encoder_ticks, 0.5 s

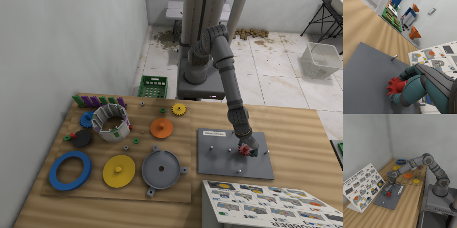R joints -10 30 10 93 30 30 -60, 533 225 886, 3 -3 -100, 57 82 -1, 35, tips 13 17 104, 17 63 105, 4 65 105. Torso joints 480. Base. Camera 830 -87 1621, -53 -4 -85, -8 100 0
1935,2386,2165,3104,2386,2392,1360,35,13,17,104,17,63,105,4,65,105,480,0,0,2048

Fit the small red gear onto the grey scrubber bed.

1942,2402,2174,3112,2394,2371,1344,20,15,39,98,17,48,101,4,55,102,480,0,0,2048
